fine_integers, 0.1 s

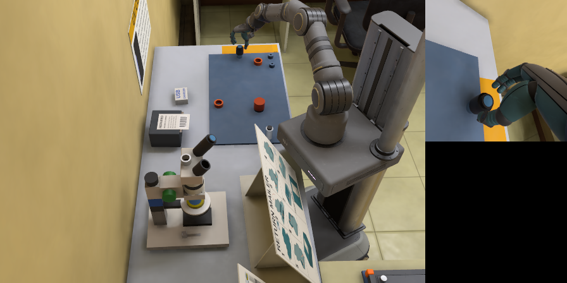R 38 -607 77, 0 0 -100, 42 -91 0, 46, tips 12 10 105, 18 69 105, 3 69 105. Base. Camera 792 702 1225, -27 -59 -76, -89 45 -3
3760,-60682,7708,-30667,-6707,-2,4619,1220,1014,10453,1753,6871,10519,349,6916,10500,0,0,0

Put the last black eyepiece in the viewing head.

3731,-60662,5808,-30670,-6716,4,4610,1222,992,10452,1725,6895,10519,353,6935,10504,3,6,3
